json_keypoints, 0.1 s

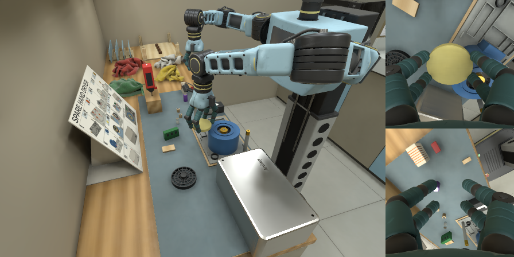R 375 -307 1042, -1 0 -100, -86 51 1, 34, tips 19 -25 130, 19 25 131, -19 25 131, -19 -25 131. L 470 88 993, 3 0 -100, -87 -49 -2, 55, tips 19 35 131, 19 -36 131, -19 -36 131, -19 36 131. Base. Camera 655 659 1440, -20 -76 -62, -96 28 -3
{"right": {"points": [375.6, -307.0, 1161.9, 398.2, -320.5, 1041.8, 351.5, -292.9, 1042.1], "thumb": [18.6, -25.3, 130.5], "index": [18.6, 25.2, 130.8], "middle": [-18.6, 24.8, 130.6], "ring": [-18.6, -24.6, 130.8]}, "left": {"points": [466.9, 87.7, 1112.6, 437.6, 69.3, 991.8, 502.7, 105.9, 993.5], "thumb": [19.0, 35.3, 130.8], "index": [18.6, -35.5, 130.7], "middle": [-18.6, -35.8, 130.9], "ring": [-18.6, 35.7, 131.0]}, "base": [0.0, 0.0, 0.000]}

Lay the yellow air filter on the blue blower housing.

{"right": {"points": [375.4, -306.7, 1162.1, 398.1, -320.4, 1041.9, 351.5, -292.8, 1042.2], "thumb": [18.6, -25.2, 130.5], "index": [18.6, 25.0, 130.8], "middle": [-18.6, 24.8, 130.4], "ring": [-18.6, -24.3, 130.5]}, "left": {"points": [404.9, 101.9, 1111.3, 380.4, 86.9, 991.1, 432.5, 116.3, 991.7], "thumb": [18.3, 31.5, 130.4], "index": [18.6, -28.9, 129.9], "middle": [-18.6, -28.7, 130.0], "ring": [-18.6, 27.2, 130.0]}, "base": [0.0, 0.1, 0.000]}
